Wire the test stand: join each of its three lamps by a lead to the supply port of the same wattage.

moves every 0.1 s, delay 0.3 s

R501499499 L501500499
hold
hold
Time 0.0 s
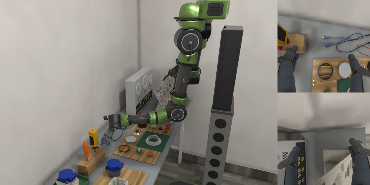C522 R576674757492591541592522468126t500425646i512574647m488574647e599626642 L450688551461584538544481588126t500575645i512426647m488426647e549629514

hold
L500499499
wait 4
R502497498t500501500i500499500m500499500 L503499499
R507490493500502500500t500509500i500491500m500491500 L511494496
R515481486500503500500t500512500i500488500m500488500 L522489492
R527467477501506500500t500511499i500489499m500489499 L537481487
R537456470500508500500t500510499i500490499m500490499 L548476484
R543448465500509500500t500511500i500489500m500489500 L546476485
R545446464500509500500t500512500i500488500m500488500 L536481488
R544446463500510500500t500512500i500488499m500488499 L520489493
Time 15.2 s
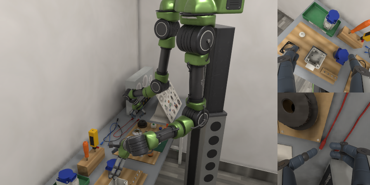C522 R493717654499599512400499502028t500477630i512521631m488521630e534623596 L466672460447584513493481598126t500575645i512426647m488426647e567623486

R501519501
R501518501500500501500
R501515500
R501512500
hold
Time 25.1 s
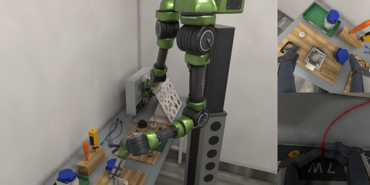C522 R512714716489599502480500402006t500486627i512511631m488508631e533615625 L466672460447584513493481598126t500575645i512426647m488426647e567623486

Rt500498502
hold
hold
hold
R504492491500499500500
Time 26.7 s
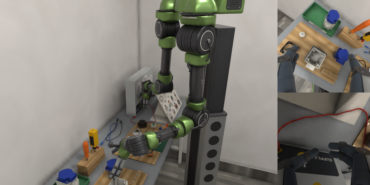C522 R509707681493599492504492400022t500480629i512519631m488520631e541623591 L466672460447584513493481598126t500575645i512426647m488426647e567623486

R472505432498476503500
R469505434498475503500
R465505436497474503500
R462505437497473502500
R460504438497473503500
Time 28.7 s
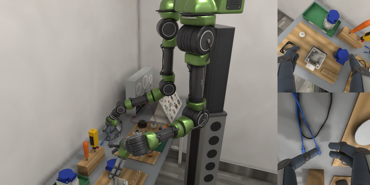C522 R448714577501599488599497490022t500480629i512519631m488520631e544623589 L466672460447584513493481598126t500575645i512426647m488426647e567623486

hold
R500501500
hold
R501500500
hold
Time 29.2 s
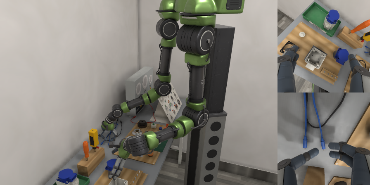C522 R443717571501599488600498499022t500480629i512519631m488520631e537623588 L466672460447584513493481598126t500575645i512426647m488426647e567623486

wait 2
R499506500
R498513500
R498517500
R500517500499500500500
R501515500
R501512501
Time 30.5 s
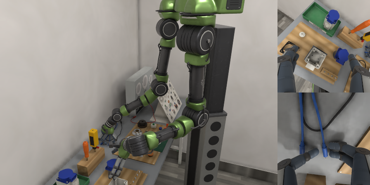C522 R442725571501599487600499499022t500481629i512519630m488520631e532623587 L466672460447584513493481598126t500575645i512426647m488426647e567623486

Rm500495500
Rt500504501i500495500m500495500
Rt500504501i500495500m500495500
Rt500504501m500495500
Rt500504501i500495500m500495500
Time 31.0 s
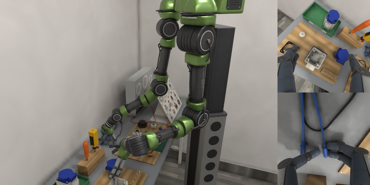C522 R442725571501599487600499499014t500484629i512515630m488516631e532623587 L466672460447584513493481598126t500575645i512426647m488426647e567623486

Rt500501499i500499499m500499499
Rt500505496i500496497m500497497
Rt500508494i500494496m500494496
Rt500508495m500493496
R502497500
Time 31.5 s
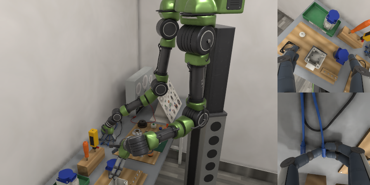C522 R442724571501599487600499499006t500487629i512511631m488511631e532623587 L466672460447584513493481598126t500575645i512426647m488426647e567623486

R502492500
R501487500t500506498i500495498m500495498
R501482500t500504499i500496498m500496498
R501475500
R501468500
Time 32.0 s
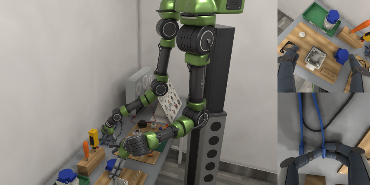C522 R443724571501599487600499499004t500489627i512511630m488510630e532623587 L466672460447584513493481598126t500575645i512426647m488426647e567623486

R501463500t500505498i500495498m500495498
R501462500
R501467500
R501475500
R501485500
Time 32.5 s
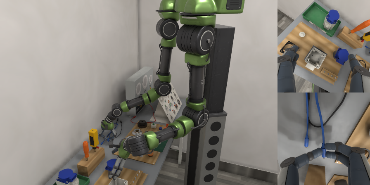C522 R443714571501599487600499499005t500489628i512511630m488511630e538623588 L466672460447584513493481598126t500575645i512426647m488426647e567623486

hold
hold
hold
hold
hold
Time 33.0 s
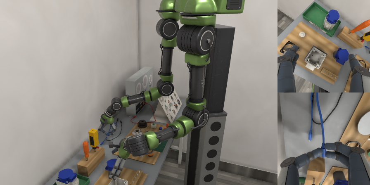C522 R443704571501599487600499499005t500489628i512510630m488510630e542623588 L466672460447584513493481598126t500575645i512426647m488426647e567623486

hold
R500500501
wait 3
B500499500
B495493500
B487481500
B479467500
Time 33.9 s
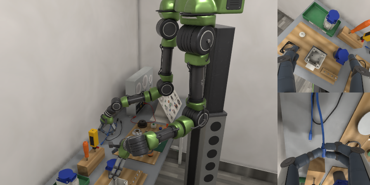C522 R443704571501599487600498499005t500489628i512510630m488510630e542623588 L466672460447584513493481598126t500575645i512426647m488426647e567623486

B474457500
B470452500
B471454500
B475461500
B483472500
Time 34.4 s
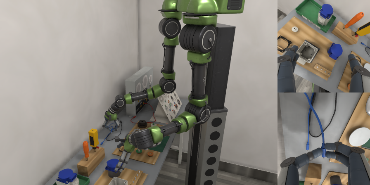C522 R450704586501599488600498499005t500489628i512510630m488510630e548623601 L473672476447584513493480598126t500575645i512426647m488426647e574622499

B491486500
hold
hold
hold
hold
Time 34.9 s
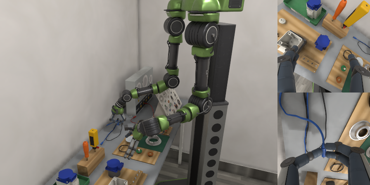C522 R458704604501599487600499499005t500489628i512510630m488510631e556623621 L481671494447584512493481598126t500575645i512426647m488426647e581623518

hold
hold
hold
hold
hold
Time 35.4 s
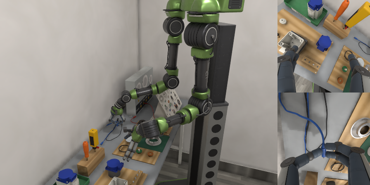C522 R457704603501599487600498499005t500489628i512510630m488510631e556623620 L481672492447584513493481598126t500575645i512426647m488426647e582623518

hold
hold
hold
R507495510500504499500
R512491520500508498500
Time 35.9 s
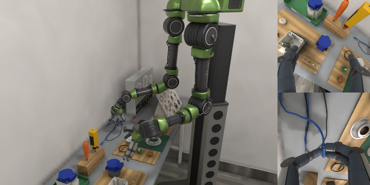C522 R457704603501599487600498499005t500489628i512510630m488510631e556623621 L480672492447584513493481598126t500575645i512426647m488426647e582623518

R521487535501514495500
R528485545502518493500i500494497m500494497
R534485552504520492500
R537487554504520491500t500506497
R540490554505519490500t500507496i500493496m500493496
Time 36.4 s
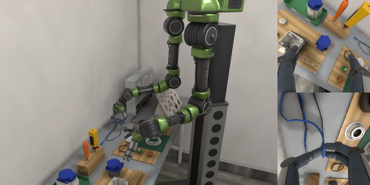C522 R461701610503599487599495489005t500489628i512510630m488510630e559623621 L480672492447584513493481598126t500575645i512426647m488426647e582623518

R543493553506518488500t500508495i500492495
R546496550507516487500
R548498548507515487500t500508496m500492496
R550500546507513487500
R551501545507512488500
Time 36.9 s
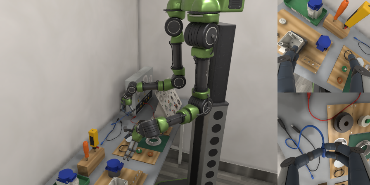C522 R478697632514599491591483461004t500489628i512510630m488510630e569622619 L481672492447584513493481598126t500575645i512426647m488426647e582623518

R551502545507511488500
R550502546508512490500
R547502550508514493500
R542502554509516496500
R533501559510520501500
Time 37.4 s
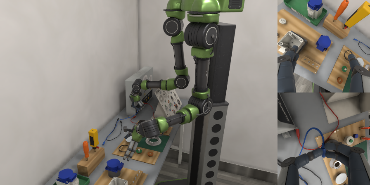C522 R499697651530595495578473443004t500489628i512510630m488510631e575621614 L481672492447584513493481598126t500575645i512426647m488426647e581623518

R525500563510523506500
R518498567510527511500
R513497568509531515500
R511498569508534517500
R511500569507535518500
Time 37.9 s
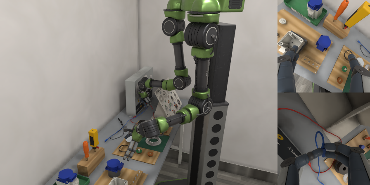C522 R514698674529596497559480421004t500489628i512510630m488510631e573621607 L481672492447584513493481598126t500575645i512426647m488426647e582623518

R513506568505533516500
R516511567504530514500
R517516566502526511500
R518519565502523509500
R518522563502520507500
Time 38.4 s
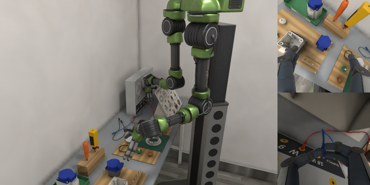C522 R519698702505600498518497402004t500489628i512510630m488510631e562623611 L481672492447584513493481598126t500575645i512426647m488426647e581623518

R517523561502519505500
R516522557502516504500
R514520552501514504500
R511517544501512503500
R508513536501510503500
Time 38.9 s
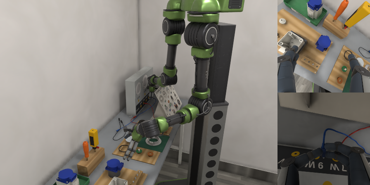C522 R527707728493600501486500401004t500489628i512510630m488510631e553623630 L480672493447584513493481598126t500575645i512426647m488426647e581623518

R505510528501507502500
R502507520501505501500
R500504512
R498501506
R498499502
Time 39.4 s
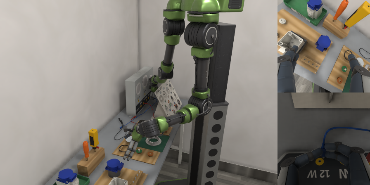C522 R530714745489599503471499404004t500489628i512510630m488510631e549618651 L481672493447584513493481598126t500575645i512426647m488426647e581623518

Rt500507497m500492495
hold
hold
hold
hold
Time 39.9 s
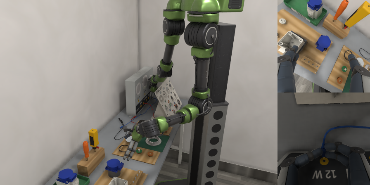C522 R530715747489599504469500405004t500489628i512510630m488510631e548616656 L480672493447584513493481598126t500575645i512426647m488426647e582623518

hold
R501499498
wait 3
R499498500500499501500
R498498500501499502500
R496498501501499502500
R496498500
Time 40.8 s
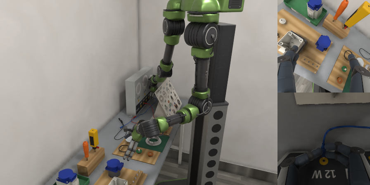C522 R530715747489599504469500405004t500489628i512510630m488510631e548616656 L481672493447584513493481598126t500575645i512426647m488426647e582623518

R496498501
R496499501
R496499501
R496499501
hold
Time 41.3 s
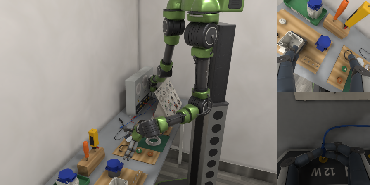C522 R528714748487599504470500405004t500489628i512510630m488510631e548616656 L481672493447584513493481598126t500575645i512426647m488426647e582623518

hold
hold
R497498501t500512493i500488493m500488492
R495498502t500515491i500486491m500486490
R493497503i500485491
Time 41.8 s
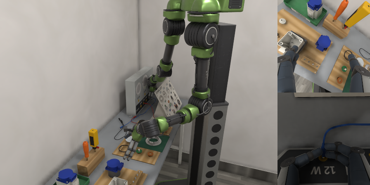C522 R527714748487599504470500405004t500489628i512510630m488510631e547616657 L481672493447584513493481598126t500575645i512426647m488426647e582623518

R492498503
R491498503i500485490m500485489
R490498504
R490498504
hold
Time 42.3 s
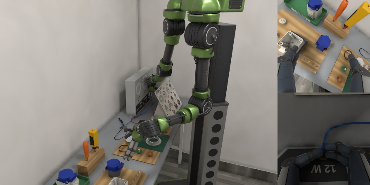C522 R526714748487599504470500405003t500490627i512510630m488510631e547615657 L481672493447584513493481598126t500575645i512426647m488426647e582623518

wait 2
R493498502
R494499502
R497499501
R501500499
R502500499
